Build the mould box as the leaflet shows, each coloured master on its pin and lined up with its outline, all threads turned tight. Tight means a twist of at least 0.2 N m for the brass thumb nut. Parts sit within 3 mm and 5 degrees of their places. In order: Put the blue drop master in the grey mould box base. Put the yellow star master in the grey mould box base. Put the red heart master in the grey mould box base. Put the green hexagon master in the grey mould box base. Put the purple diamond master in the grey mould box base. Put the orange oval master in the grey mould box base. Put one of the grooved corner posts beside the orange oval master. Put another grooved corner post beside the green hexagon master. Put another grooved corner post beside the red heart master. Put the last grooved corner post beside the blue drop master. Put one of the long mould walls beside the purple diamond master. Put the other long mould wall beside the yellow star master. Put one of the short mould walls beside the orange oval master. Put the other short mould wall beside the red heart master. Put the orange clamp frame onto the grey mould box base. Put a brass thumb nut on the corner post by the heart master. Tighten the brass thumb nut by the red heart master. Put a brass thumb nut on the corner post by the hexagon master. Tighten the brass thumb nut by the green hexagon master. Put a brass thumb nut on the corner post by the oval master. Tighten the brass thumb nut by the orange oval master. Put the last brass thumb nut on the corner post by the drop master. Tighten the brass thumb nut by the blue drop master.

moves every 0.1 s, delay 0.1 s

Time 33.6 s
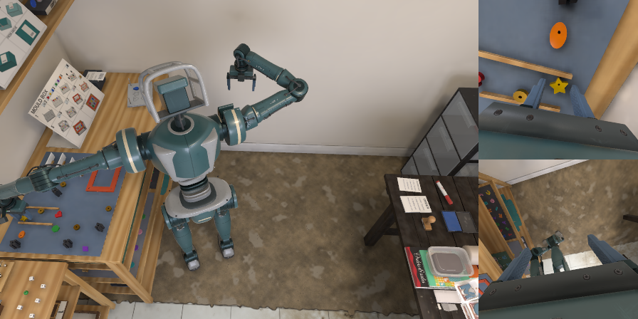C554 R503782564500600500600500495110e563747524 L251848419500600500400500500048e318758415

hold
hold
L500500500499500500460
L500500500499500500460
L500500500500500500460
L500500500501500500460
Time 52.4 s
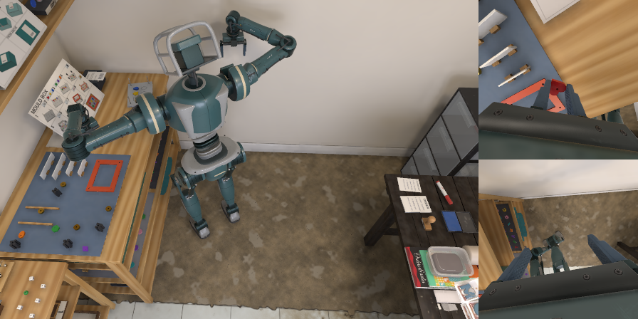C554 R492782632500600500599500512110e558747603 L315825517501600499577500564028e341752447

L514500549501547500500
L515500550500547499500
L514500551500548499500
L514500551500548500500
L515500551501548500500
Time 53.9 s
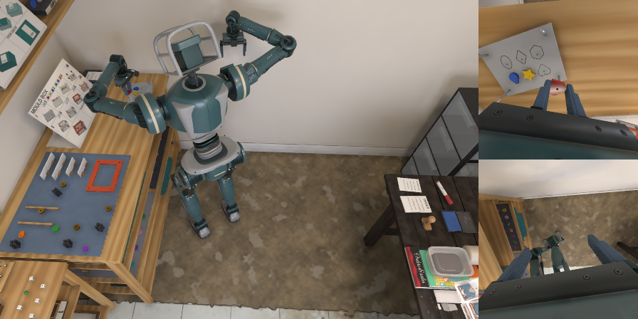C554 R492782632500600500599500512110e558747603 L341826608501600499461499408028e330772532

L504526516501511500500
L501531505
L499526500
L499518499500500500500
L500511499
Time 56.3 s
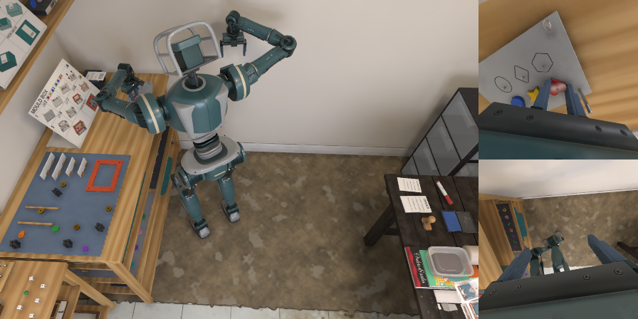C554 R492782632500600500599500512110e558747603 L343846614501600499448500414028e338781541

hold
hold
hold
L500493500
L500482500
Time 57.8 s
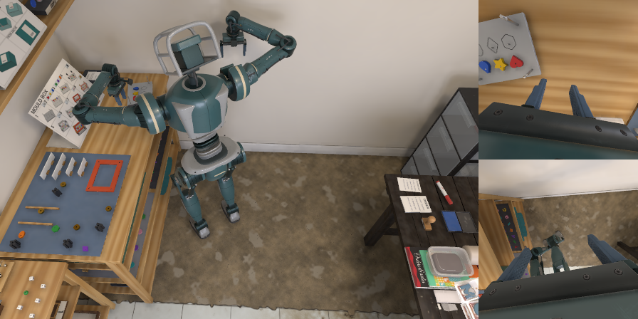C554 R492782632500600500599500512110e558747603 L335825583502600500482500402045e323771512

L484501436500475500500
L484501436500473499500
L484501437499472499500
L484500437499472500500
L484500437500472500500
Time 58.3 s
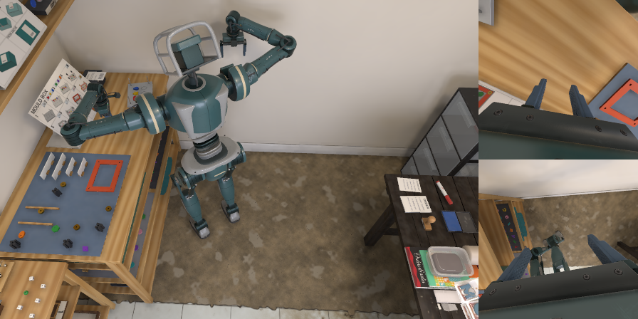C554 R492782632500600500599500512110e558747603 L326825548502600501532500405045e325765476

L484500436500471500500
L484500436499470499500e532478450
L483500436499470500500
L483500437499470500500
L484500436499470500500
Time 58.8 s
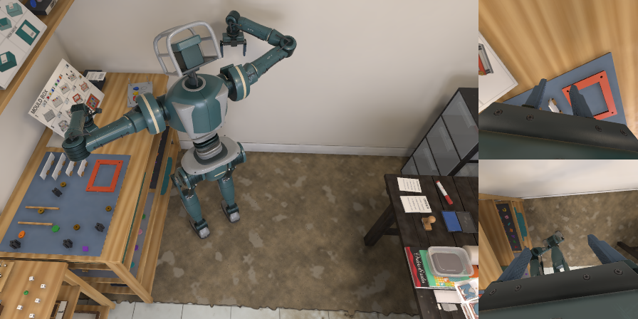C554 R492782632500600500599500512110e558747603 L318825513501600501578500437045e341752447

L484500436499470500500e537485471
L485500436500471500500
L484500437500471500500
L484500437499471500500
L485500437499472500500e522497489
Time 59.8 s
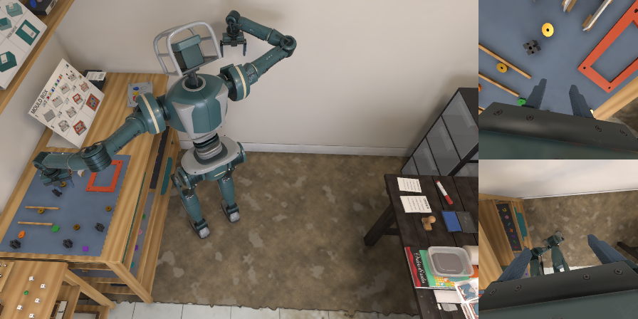C554 R492782632500600500599500512110e558747603 L301825442501600502591499541045e369744428

L485501438499478500500e491511502
L485504439499479500500e483515505
L486509446499483500500e481518508
L489515459499487500500e480522509
L493517475499492500500
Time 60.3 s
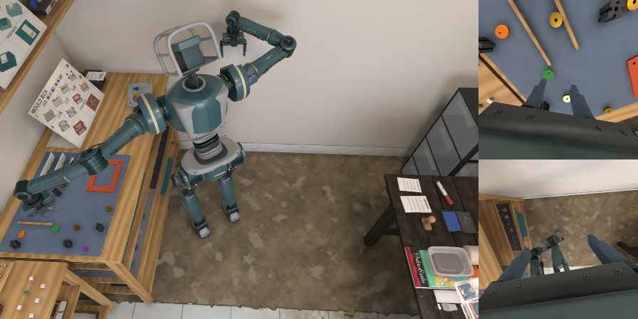C554 R492782632500600500599500512110e558747603 L293828410500600501569499572045e363751430

L496516490499496501500
L498513498
L499509500499500500500
L500505500
L500502500
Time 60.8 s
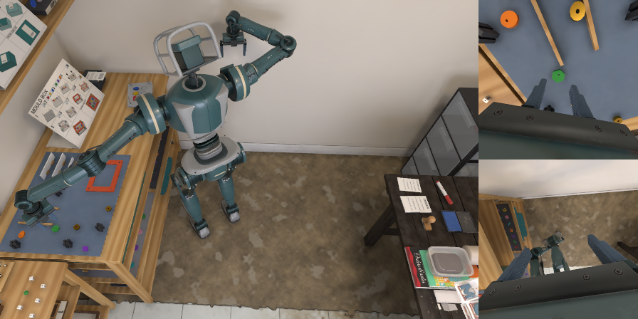C554 R492782632500600500599500512110e558747603 L292835405500600500565500576045e358758432

hold
hold
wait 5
L500511500
L499521500
L498524501
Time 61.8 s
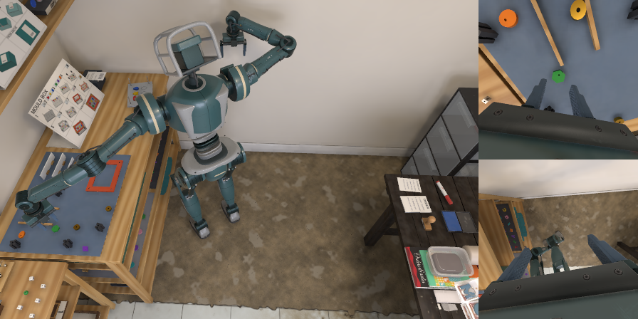C554 R492782632500600500599500512110e558747603 L292837405500600500565500576045e357759433

L499523501
L500517500
L500510500
hold
L500501499
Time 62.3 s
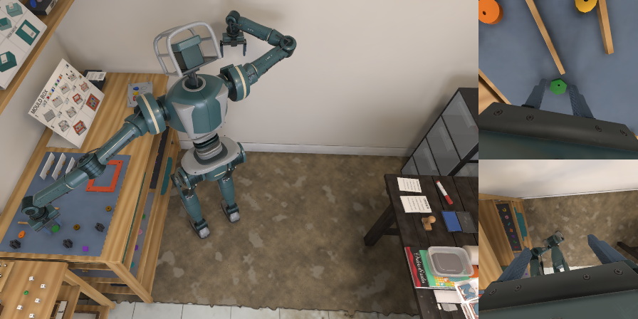C554 R492782632500600500599500512110e558747603 L291848406500600500565500576045e354766435

hold
L500500500
L500500500500501500460
L500500500500501500460
L500500500500500500460
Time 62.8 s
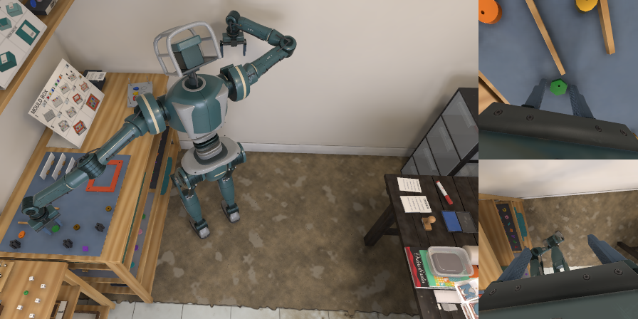C554 R492782632500600500599500512110e558747603 L291848406500600500565500576045e354766435

L500500500500500500464
hold
hold
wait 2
L500488500
L501474501500499500500
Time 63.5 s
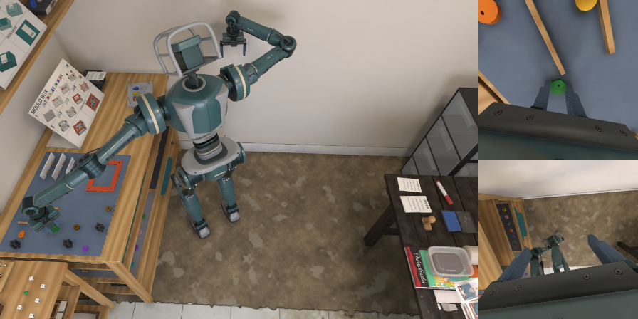C554 R492782632500600500599500512110e558747603 L291848406500600500565500576029e354766435

L502462504
L502456511500498500500e515473491
L505462529500496500500e519471490
L508473547501495500500
L510485558501495500500
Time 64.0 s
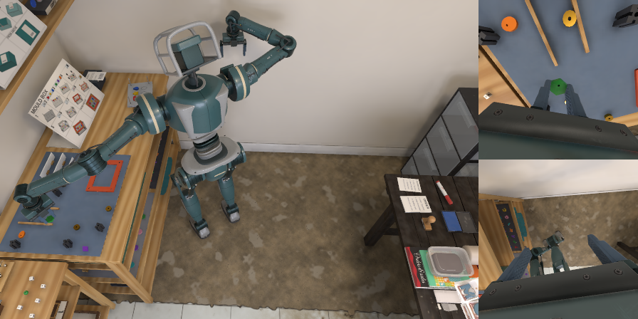C554 R492782632500600500599500512110e558747603 L292829412500600500562500578029e362752431

L511495563501494500500
L511500565501493500500
L511501565501493499500e498489504
L512501566501493499500e493492506
L512501565500493500500e489494508
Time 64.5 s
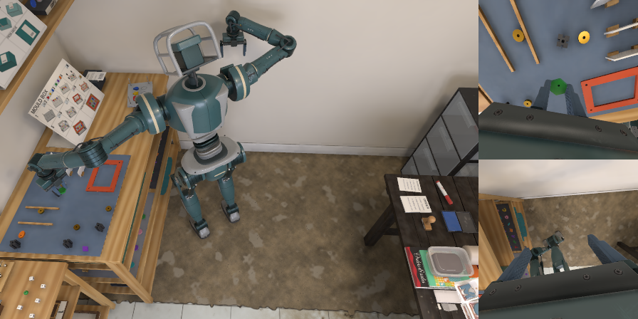C554 R492782632500600500599500512110e558747603 L298825446500600500553500585029e365740431

L512501565500492500500e486496509
L512500564501491500500e482499511
L513500564501491500500e478504513
L514501564501491499500e475508515
L515501564501491499500e473512517
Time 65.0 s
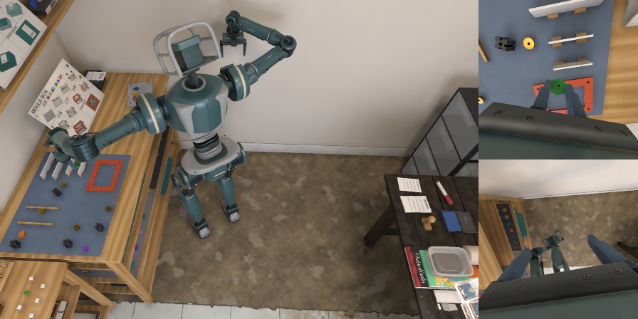C554 R492782632500600500599500512110e558747603 L305825481500600500540500592029e356739437

L516500564500491500500
L516500564500491500500
L517500563501491500500
L518500563501491500500
L519500563500491500500
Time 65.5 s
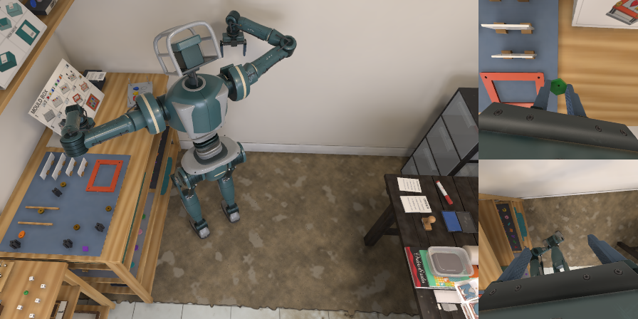C554 R492782632500600500599500512110e558747603 L314825517501600500524500597029e339749450

L521501562500491499500
L521500562500491500500
L522500562500492500500
L524500561501492500500e487528559
L526500560501492500500e492521559
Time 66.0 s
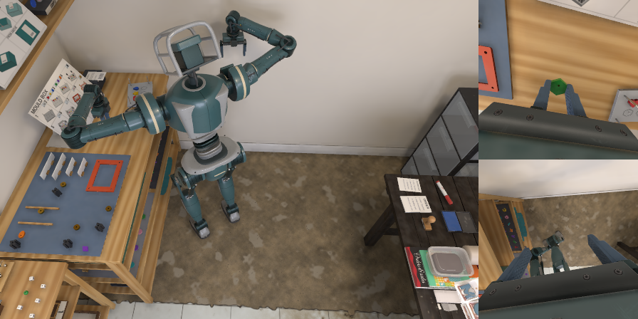C554 R492782632500600500599500512110e558747603 L325825551501600499508500600029e325768476

L527500560500492500500e498520563
L528500560500493500500e504518564
L528500559500493500500e509513562
L528500559501494500500
L529501559501494500500
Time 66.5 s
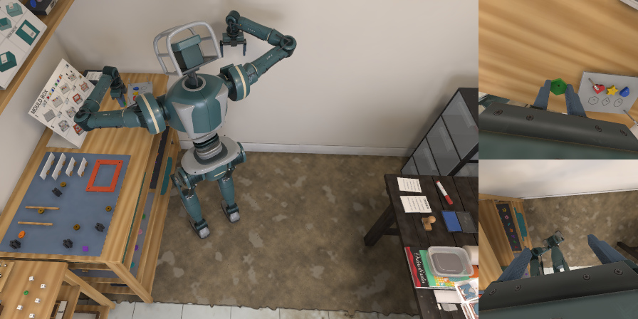C554 R492782632500600500599500512110e558747603 L339825584502600499493501600029e325778511

L528503558501494500500
L526505554500495500500
L520511542500497500500
L513519527501498501500
L506526513
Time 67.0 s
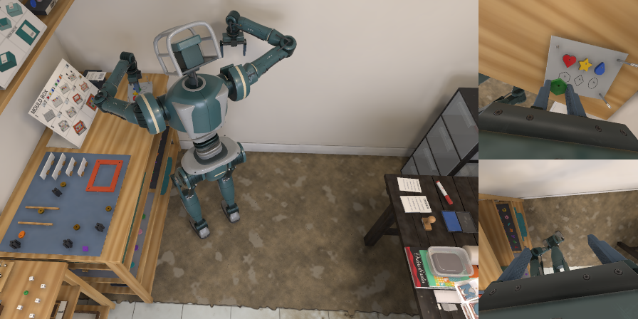C554 R492782632500600500599500512110e558747603 L353827614502600499483502599029e338780541

L501530504
L499526500
L499517499
L500511499
L500507500
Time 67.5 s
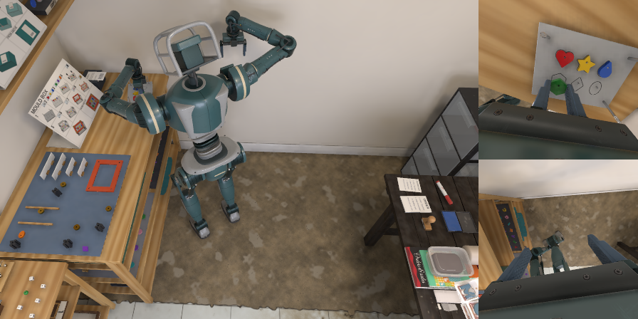C554 R492782632500600500599500512110e558747603 L355840617502600500482500598029e341786543

hold
hold
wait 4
L500501500
L500503500
L501505501
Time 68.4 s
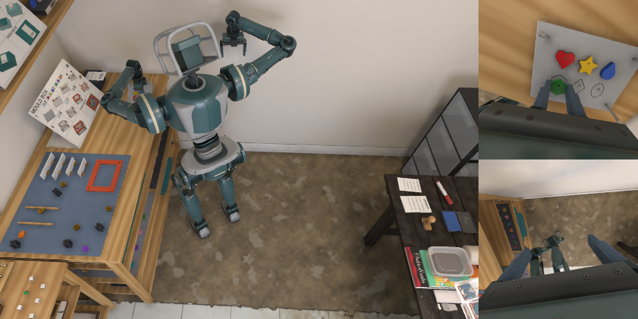C554 R492782632500600500599500512110e558747603 L355842617502600500482500598029e342786543

L501505501
L500505500
L500505499
L500505500
L500505500
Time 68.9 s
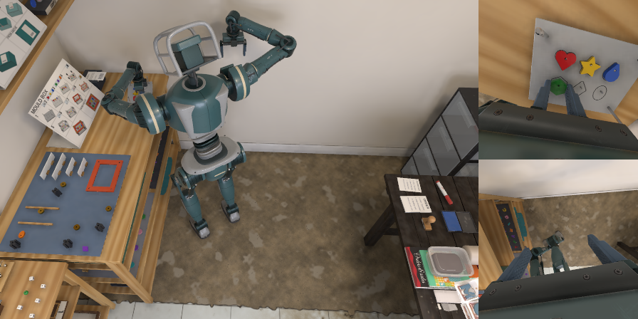C554 R492782632500600500599500512110e558747603 L355845617502600500482500598029e342787543

L500503500
L500501500
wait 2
L500501500500500500510
L500501500500500500509
hold
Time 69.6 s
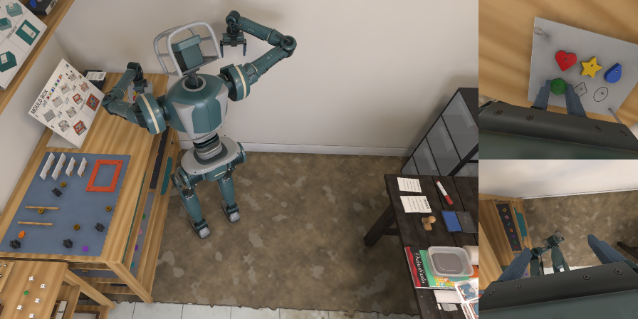C554 R492782632500600500599500512110e558747603 L355846617502600500482500598033e342788543

hold
L500493500
L500481500
L500469501
L500461500
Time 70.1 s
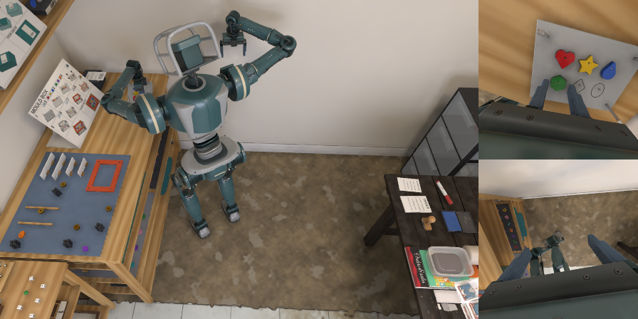C554 R492782632500600500599500512110e558747603 L355841617502600500482500598038e342787543

L498462493500499499500
L493472480500497499500
L488484465499496500500
L483492450499495500500
L480496440500493500500
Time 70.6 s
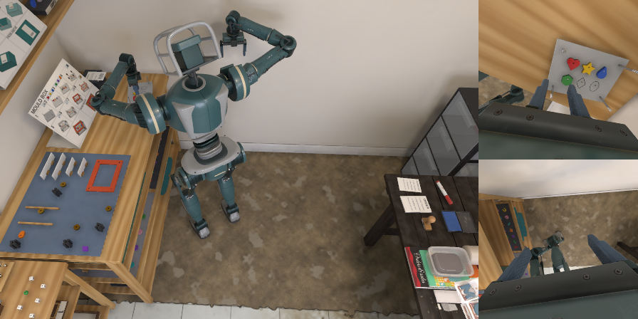C554 R492782632500600500599500512110e558747603 L351826606502600500478500598038e335781536

L479498437500492500500
L480500436499492500500
L479501437499492500500
L479501437499491499500
L479500436499491499500
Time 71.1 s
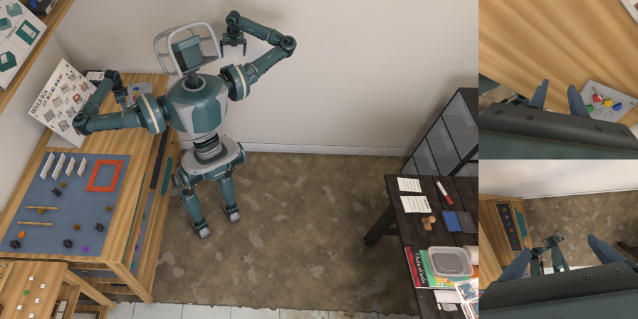C554 R492782632500600500599500512110e558747603 L340825571501600501464500593038e324778502

L479499436500491500500
L479500437500490501500
L479500437499490500500
L478499436499491500500
L478499436499492500500e532456449
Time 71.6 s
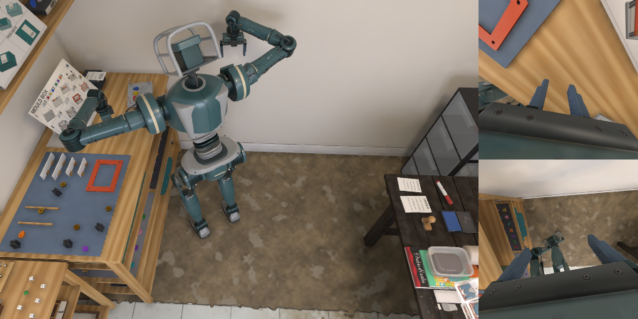C554 R492782632500600500599500512110e558747603 L329825536501600500447500585038e329761465

L479499436500492500500e536461458
L479499437500493501500e538465464
L480499438499493501500e537471470
L483500446499494500500
L487500459
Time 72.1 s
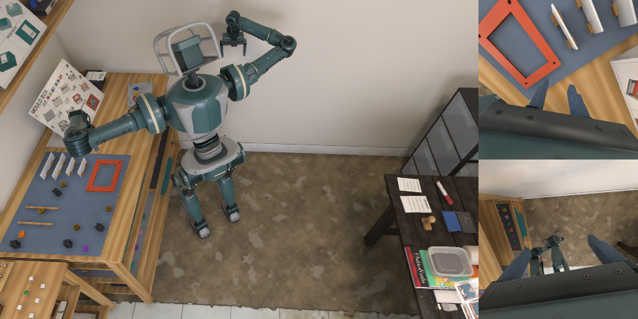C554 R492782632500600500599500512110e558747603 L318824502500600500436500576038e349740442

L491500475499498500500
L496500490
L499500498
hold
hold
B498498504
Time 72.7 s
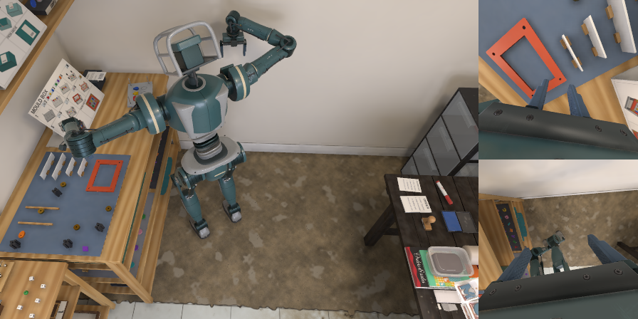C554 R492782632500600500599500512110e558747603 L315824493500600500434500575038e355736439

B493492514
B487483527
B483475538
B482472542
B483474540
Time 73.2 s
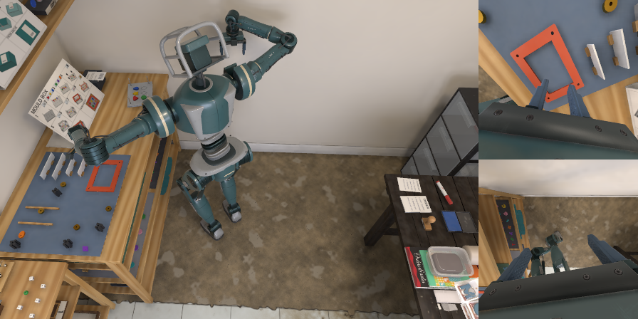C554 R491782634500600500598500521110e559747610 L328824479500600500427501568038e369736431

B486480532
B492489519
hold
hold
hold
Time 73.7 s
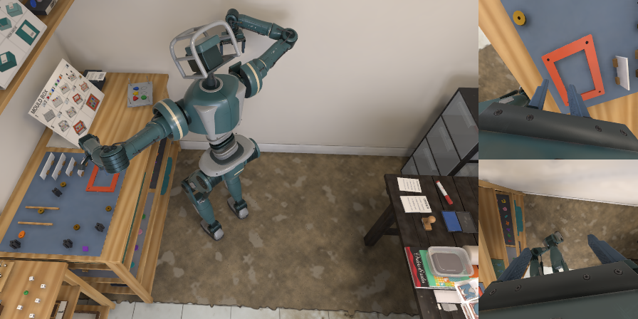C554 R490782636500600500596500529110e561747619 L340824468500600500422500562038e389736422

hold
hold
hold
L499500488500497500500
L498500473500494500500
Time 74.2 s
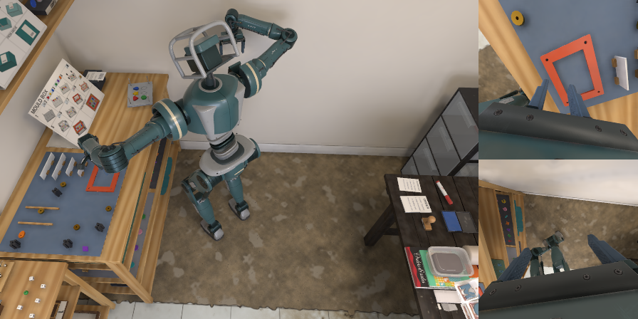C554 R490782636500600500596500529110e560747619 L340824468500600500422500562038e388736422

L497501456500489500500
L495501444500484500500
L494500437500480500500e521498493
L494500435500477500500e518502493
L495501435500476500500e512503495
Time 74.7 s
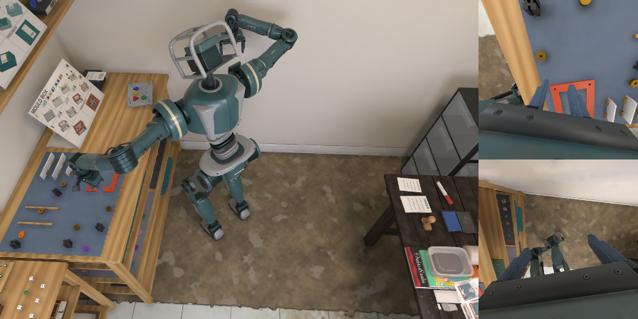C554 R490782636500600500596500529110e560747619 L337825440500600500407500537038e398733419

L495501435499476500500e507505496
L494501435499475500500e502507497
L495501435499476500500e497511497
L495503436499478500500e492517497
L494506439500480501500
